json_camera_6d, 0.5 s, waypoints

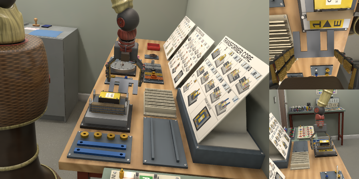R -44 -36 1067, -7 78 62, -100 -9 0, 119. Base. Camera 498, 9 -91 -41
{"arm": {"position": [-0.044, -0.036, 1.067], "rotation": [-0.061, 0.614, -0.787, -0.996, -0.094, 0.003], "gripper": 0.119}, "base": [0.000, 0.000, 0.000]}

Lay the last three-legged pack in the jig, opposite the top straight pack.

{"arm": {"position": [-0.091, -0.015, 1.059], "rotation": [-0.027, 0.242, -0.970, -0.996, -0.093, 0.004], "gripper": 0.110}, "base": [0.000, 0.000, 0.000]}
